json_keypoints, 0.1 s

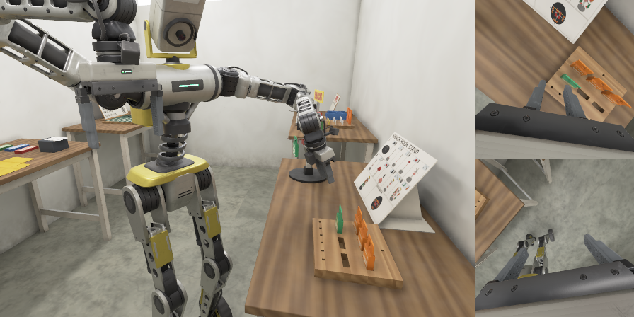R 348 -319 1165, 0 0 -100, 0 -100 0, 110. L 436 313 916, 20 33 -92, 85 -52 0, 36. Base. Camera 825 -543 1277, -65 69 -31, 73 68 -1
{"right": {"points": [348.2, -319.4, 1285.1, 348.4, -254.5, 1165.0, 348.3, -384.5, 1165.1]}, "left": {"points": [412.0, 273.2, 1026.7, 459.6, 298.6, 916.0, 412.2, 327.7, 916.2]}, "base": [0.0, 0.0, 0.000]}

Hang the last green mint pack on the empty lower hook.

{"right": {"points": [348.1, -319.4, 1285.1, 348.3, -254.5, 1165.0, 348.2, -384.5, 1165.1]}, "left": {"points": [434.5, 264.7, 1024.1, 478.2, 298.7, 914.1, 426.6, 319.5, 914.1]}}
